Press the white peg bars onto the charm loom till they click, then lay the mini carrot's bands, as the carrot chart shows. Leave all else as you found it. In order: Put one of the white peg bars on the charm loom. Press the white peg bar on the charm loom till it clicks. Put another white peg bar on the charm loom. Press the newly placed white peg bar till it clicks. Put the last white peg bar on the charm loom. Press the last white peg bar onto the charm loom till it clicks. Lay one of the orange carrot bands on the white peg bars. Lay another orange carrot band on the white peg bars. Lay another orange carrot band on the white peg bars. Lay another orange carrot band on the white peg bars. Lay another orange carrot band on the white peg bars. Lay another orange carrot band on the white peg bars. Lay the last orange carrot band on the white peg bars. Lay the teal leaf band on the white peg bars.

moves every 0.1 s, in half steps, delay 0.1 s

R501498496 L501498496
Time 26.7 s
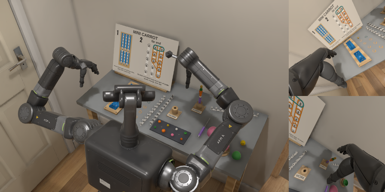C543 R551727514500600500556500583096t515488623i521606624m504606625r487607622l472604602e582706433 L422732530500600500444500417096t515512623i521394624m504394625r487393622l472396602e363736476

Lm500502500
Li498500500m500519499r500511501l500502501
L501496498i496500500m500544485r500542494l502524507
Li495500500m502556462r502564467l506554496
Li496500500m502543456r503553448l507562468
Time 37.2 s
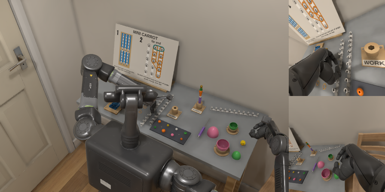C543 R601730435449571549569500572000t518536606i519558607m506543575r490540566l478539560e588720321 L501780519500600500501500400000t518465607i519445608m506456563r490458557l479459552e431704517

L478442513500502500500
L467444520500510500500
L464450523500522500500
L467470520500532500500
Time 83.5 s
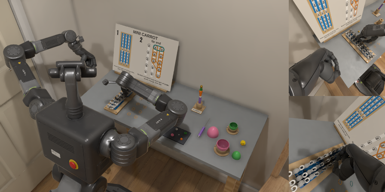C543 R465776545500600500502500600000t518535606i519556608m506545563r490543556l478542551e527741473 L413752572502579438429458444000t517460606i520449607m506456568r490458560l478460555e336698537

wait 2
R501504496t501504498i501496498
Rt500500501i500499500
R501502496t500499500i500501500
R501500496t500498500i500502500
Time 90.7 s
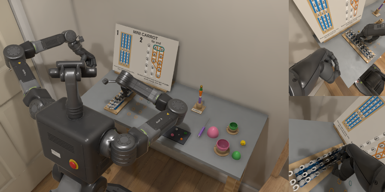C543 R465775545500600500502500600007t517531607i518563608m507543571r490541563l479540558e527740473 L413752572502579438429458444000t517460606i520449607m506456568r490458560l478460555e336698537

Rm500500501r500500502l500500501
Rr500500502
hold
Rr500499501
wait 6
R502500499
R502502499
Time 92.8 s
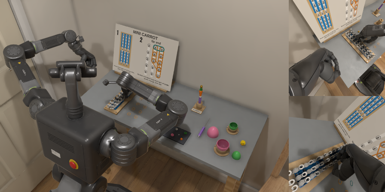C543 R465777545500600500502500600007t517531606i518562608m506543574r490540566l479539559e527741472 L413752572502579438429458444000t517460606i520449607m506456568r490458560l478460555e336698537

Rt500505500i500495500
hold
Ri500495500
Ri501495500
Rt500497500i500499500
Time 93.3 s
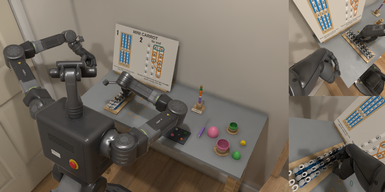C543 R465777545500600500502500600000t517536606i518558608m506543574r490540566l479539559e527741472 L413752572502579438429458444000t517460606i520449607m506456568r490458560l478460555e336698537

Rt501500499i501497498m500500499l500500499
Rt501505497i501494496m500500497r500500497l500500497
Rt501508496i501492495l501500497
Rt500503498i500496498m500500497r500500497
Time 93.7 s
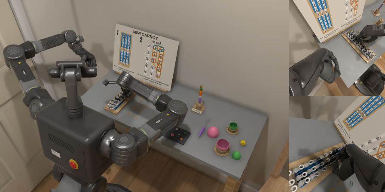C543 R465777545500600500502500600000t518535606i519556607m506543572r490540564l478540558e527741472 L413752572502579438429458444000t517460606i520449607m506456568r490458560l478460555e336698537

Rt500504498i501495498m500500497r500500497l501501498
Rt500505498m500500497l500500498
Rt500506498i501494498m500500497r500500497l500500498
Rt500507497i501493497m500500497r500501498l500500498
hold
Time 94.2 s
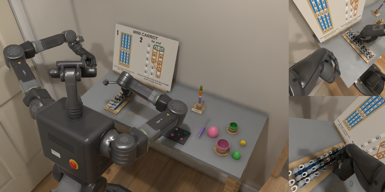C543 R465777545500600500502500600000t518535606i519556607m506544568r490540561l479540555e527741472 L413752572502579438429458444000t517460606i520449607m506456568r490458560l478460555e336698537

Rt501509496i502492496m500500497r500501498l500501498
hold
hold
R501498498i501491495m500501498r499501498l500501499
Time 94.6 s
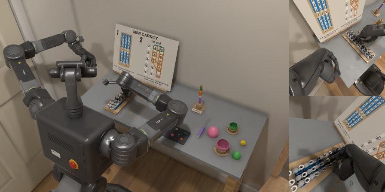C543 R465776545500600500502500600000t518536606i520555608m506544565r490541558l479541553e527741472 L413752572502579438429458444000t517460606i520449607m506456568r490458560l478460555e336698537

R501496498
R499494498500496500500
R499496498500492500500
R499496498500490500500r500502499l500500499
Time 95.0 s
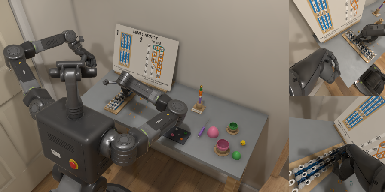C543 R465776545500600500501500600000t518536606i520555608m506545563r490542557l478542552e527741472 L413752572502579438429458444000t517460606i520449607m506456568r490458560l478460555e336698537

R499498498502492501500
hold
R501498496500498500500
hold
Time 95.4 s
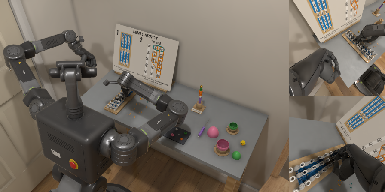C543 R465776545500600500496500600000t518536606i520555608m506545563r490543556l478542551e528741472 L413752572502579438429458444000t517460606i520449607m506456568r490458560l478460555e336698537

hold
hold
R501498498500502500500
R501498498500506500500
R501498498500508500500
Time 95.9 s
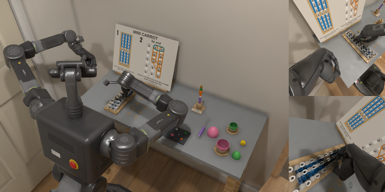C543 R465776545500600500496500600000t518536606i520555608m506545563r490543556l478542551e528741472 L413752572502579438429458444000t517460606i520449607m506456568r490458560l478460555e336698537

R503498497500508500500
R503498497500506500500
R501498496499506502500
R501496498
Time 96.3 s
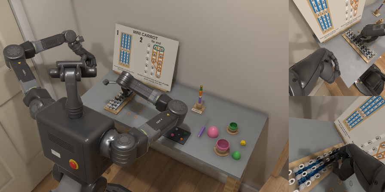C543 R465776545500600500501500600000t518536606i520555608m506545563r490543556l478542551e527741472 L413752572502579438429458444000t517460606i520449607m506456568r490458560l478460555e336698537

hold
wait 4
R501500498498502499500
hold
R498502499
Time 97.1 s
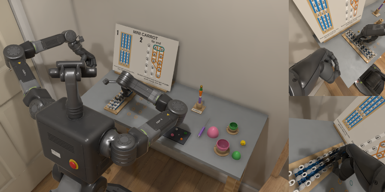C543 R465776545499600499503501600000t518536606i520555608m506545563r490543556l478542551e527741473 L413752572502579438429458444000t517460606i520449607m506456568r490458560l478460555e336698537

Rt502509495
hold
hold
R501500496
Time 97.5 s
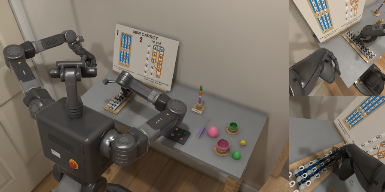C543 R465777545499600498503502600000t518536606i520555608m506545563r490543556l478542551e526741473 L413752572502579438429458444000t517460606i520449607m506456568r490458560l478460555e336698537

hold
hold
R503498497
hold
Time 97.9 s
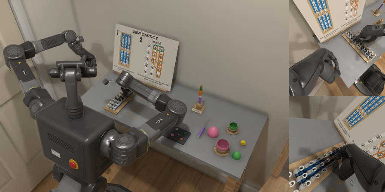C543 R465777545499600498503502600000t518536606i520555608m506545563r490543556l478542551e527742473 L413752572502579438429458444000t517460606i520449607m506456568r490458560l478460555e336698537

R502500499
R500500500
hold
R499500498
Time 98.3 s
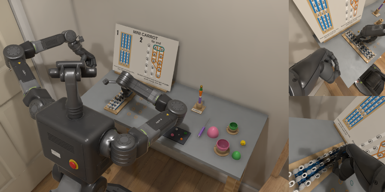C543 R465777545499600498503502600000t518535606i520555608m506545563r490543556l478542551e527742473 L413752571502579438429458444000t517460606i520449607m506456568r490458560l478460555e336698537

hold
R501502498
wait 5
Rt501505498i500496498
R501500498t500501500i500500501
R501498498t500499500i500501500
Rt500498500i500502500
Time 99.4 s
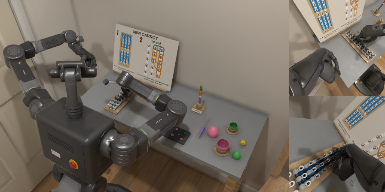C543 R465777545499600499503501600000t518535607i520555608m506545563r490543556l478542551e527742473 L413752572502579438429458444000t517460606i520449607m506456568r490458560l478460555e336698537

R501498496t500497501i500503500
R501496496t500496501i500504500
R501492496t500498500i500505500
R501488498i500504500
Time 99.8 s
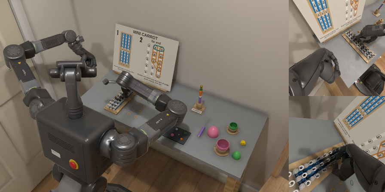C543 R465777545499600498503502600005t518532607i520558608m506545563r490543556l478542551e527742473 L413752572502579438429458444000t517460606i520449607m506456568r490458560l478460555e336698537

Ri499503500m500499505r500498504l501499504
R499494498i498502500m500500506r500499503l500499503
Rm500500506r500498507l501498506
Rm500500506r500499504l500499503
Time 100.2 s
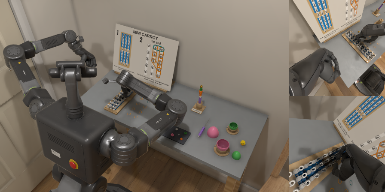C543 R465776545499600498503502600007t518532607i519562608m506544568r490542559l478541554e527741473 L413752572502579438429458444000t517460606i520449607m506456568r490458560l478460555e336698537

Rm500499505r500500504l500500503
Rt500505500i500495500m500500504r500499504l501499503
Rm500500502
Ri500495500
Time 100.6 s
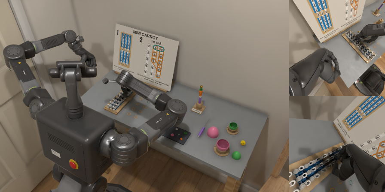C543 R465776545499600498503502600003t518534607i518560608m506543573r490541565l479539558e527741473 L413752572502579438429458444000t517460606i520449607m506456568r490458560l478460555e336698537

Ri501495500l500500501
Ri501495500
Rt500501500i501495500
Rt500502500i500496500
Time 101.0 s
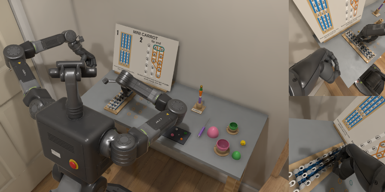C543 R465776545499600498503502600000t518537607i519554608m506543574r490540566l479539560e527741473 L413752572502579438429458444000t517460606i520449607m506456568r490458560l478460555e336698537

Rt500503500
Rt500504500
Rt500505500
Rt500501499i501498499
R501500498t500502498i501497498m500500499r500500498l500501499
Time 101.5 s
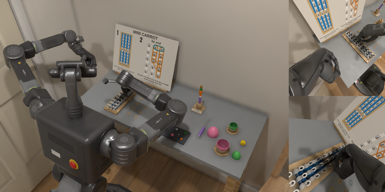C543 R465776545499600498503502600000t518540607i519552609m506543574r490540566l479539560e527741473 L413752572502579438429458444000t517460606i520449607m506456568r490458560l478460555e336698537

R501502498m500500497r500500497l501500498
R501506498i500497498l501500497
R501508498m500500497r500500497l501500497
R501510496m500500497r500501498
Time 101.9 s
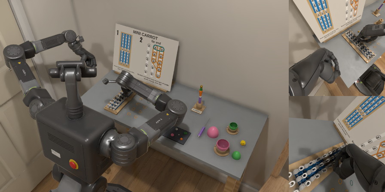C543 R465776546499600499503502600000t518540606i519551607m506544571r490540563l479539557e526741473 L413752572502579438429458444000t517460606i520449607m506456568r490458560l478460555e336698537

R501514496t501504498i501496498l500501499
R501518496t501507497i501493497m500500498r500501498l500501499
R501520496t501510496i501492496m500500497r500501497l500501498
Rm500500497
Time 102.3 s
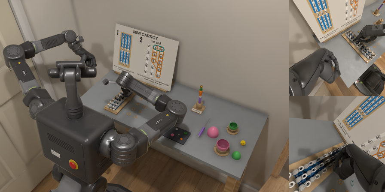C543 R465777546499600499503501600000t517540605i520550606m507544568r490541561l479540555e526742473 L413752571502579438429458444000t517460606i520449607m506456568r490458560l478460555e336698537

Ri501492496m500500497r500501497l500501498
Rt501509496m500500497l500501498 L500498500
Rm500501498r500501498
R503516497
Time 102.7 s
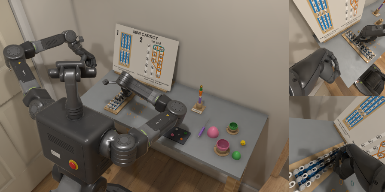C543 R465777546499600499503501600000t517540605i521550606m507544564r490542558l478541553e526742473 L413752571502579438429458444000t517460606i520449607m506456568r490458560l478460555e336698537

R503504497t502505498i500496498m500500502r500500501l501499501 L507500496493496502500
R503492497t501498500i499504500m500500506r500497503l500500503 L512502493486490506500
R503474497t501493502i498510502m500501507r500498507l500499504 L518506488478484511500
R504460495501502498500t500493502i498510502m500500506r500499504l500499503e500472506 L521506485473480513500
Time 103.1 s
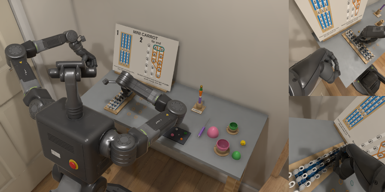C543 R465777546499600498503502600000t518539605i520552606m507544568r490540559l479541554e526742473 L414753571503575433433452444000t517460606i520449607m506456568r490458560l478460555e337698538

R505458491502510499500t500495501m500499505r500500503e500472506 L522506481472478513500
R510470486502520499500i499503500r500500502l500500502e499480504 L524508482471478515500
R515484483502530501500l500500502e499492502 L523510484469478514500
R518492480502536499500r500500502 L523510484469478514500
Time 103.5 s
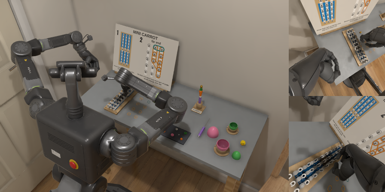C543 R466770544500600499512501599004t518534606i518560608m507543574r490540564l478540557e527738474 L419754567507561421446435446000t517460606i520449607m506456568r490458560l478460555e343696540

R520500479502538499500r500500502l500500501 L521510483469478514500
R519498478502538499500 L523508484469478514500e525512515
R520498479502538499500l501499501 L523510484470480512500e524522519
R520498479502538499500e494484507 L521510483470478512500e520520516
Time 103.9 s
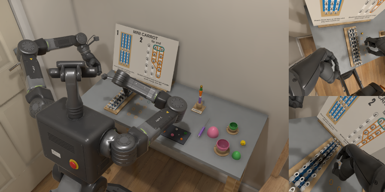C543 R470770540500600501538499593004t518533606i518561608m507543574r490540566l478540558e527737474 L424756564515543411461420455000t517460606i520449607m506456568r490458560l478460555e349696543

R520500479501540498500e496470507 L522510481471478515500e521514514
R521500477501538498500e498462506 L522510481471478515500e519518514
R524516473502534499500e504464499 L525514478469478514500e517526515
R528532473502528499500e512470493 L529518477469478514500e517526515
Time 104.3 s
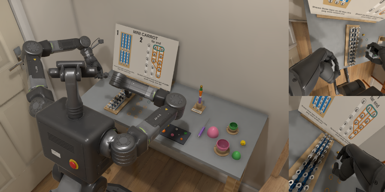C543 R474770537502600502561497579004t518533606i518561608m507543574r491540566l479539559e526733475 L428758561525526407475409468000t517460606i520449607m506456568r490458560l478460555e353700546

R528544475e516490486 L540530469472480513500
R520544479500506500500 L550540462472480513500
R512528487 L549540464476482510500e527532516
R504510493 L542534470483486508500e519532514
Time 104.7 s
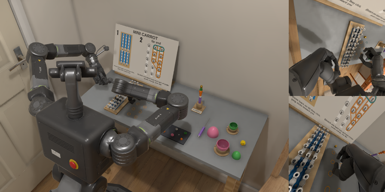C543 R479779532502600503568496573004t518533606i518561608m507543574r491540566l479539559e529730472 L437764555537509407487402485000t517460606i520449607m506456568r490458560l478460555e357704549

L522520481491492504500e510524509
Le503510503
hold
hold
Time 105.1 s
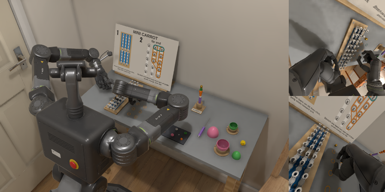C543 R479779532503600503568496573004t518533606i518561608m507543574r491540566l479539559e530731472 L441767552541505409490401490000t517460606i520449607m506456568r490458560l478460555e359709551

hold
hold
R501514498
R501526496
R499530496
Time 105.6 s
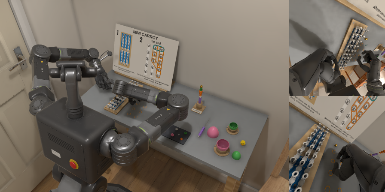C543 R479780532503600503568496573004t518533606i518561608m507543574r491540566l479539559e529732472 L441767552541505409490401490000t517460606i520449607m506456568r490458560l478460555e359709551

R499520498500500500500
R499514498
R501510498
R501508496
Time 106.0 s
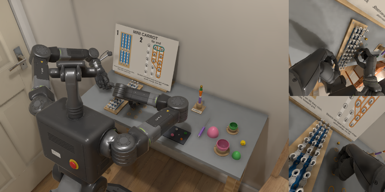C543 R479785532503600503568496573004t518533606i518561608m507543574r491540566l479539559e529735472 L441767552541505409490401490000t517460606i520449607m506456568r490458560l478460555e359709551

R503508497
hold
R501502498
hold
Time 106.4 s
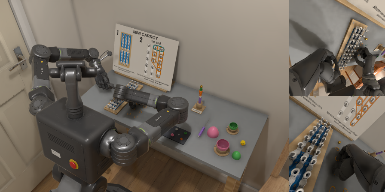C543 R479787532503600503568496573004t518533606i518561607m507543574r491540566l479539559e529736472 L441767552541505409490401490000t517460606i520449607m506456568r490458560l478460555e359709551

hold
Rt500500501i500500501
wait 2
Rt500504500i501495500
Li500502499
hold
Rt500502500i500495500
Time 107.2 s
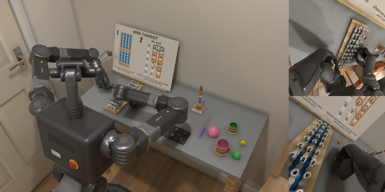C543 R480787532503600503568496573000t518536606i519558608m507543574r491540566l479539559e529736472 L441767552541505409490401490000t517460606i520449607m506456568r490458560l478460555e359709551

hold
Ri500495500
Rt500502500i501495500
Rt500503501
